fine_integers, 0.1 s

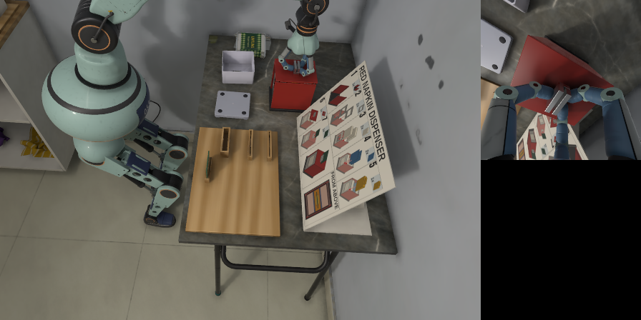R 551 68 141, 1 0 -100, 100 2 1, 18, tips 0 -20 132, 12 10 130, -12 10 130. Base. Camera 373 -838 901, 1 57 -82, 100 5 4
55073,6751,14101,21965,22371,155,1778,0,-2012,13214,1167,973,13044,-1187,974,13031,0,0,0

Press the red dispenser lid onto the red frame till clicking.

55082,6753,14017,21966,22370,158,305,0,-1286,12808,844,447,12737,-855,450,12717,6,12,2
